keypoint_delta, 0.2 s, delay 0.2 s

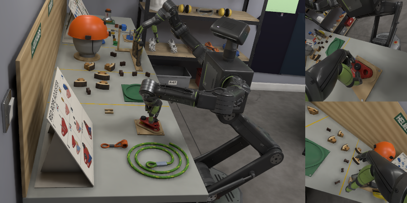R 39 579 1965, 0 100 -1, -100 0 -9, 96, tips 15 -12 123, 21 106 124, 4 106 125, -13 107 122, -28 104 102. L 100 771 1382, -1 100 1, -32 1 -95, 18, tips 17 -24 106, 17 -71 108, 6 -44 74, -10 -40 66, -21 -39 59. Base. Camera 1659, 5 44 90, 99 -12 0

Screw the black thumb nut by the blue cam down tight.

R500500500t500500500 L503501498529500507470500493t500500501i499500500m500500499r500500500l500500500 B500500500
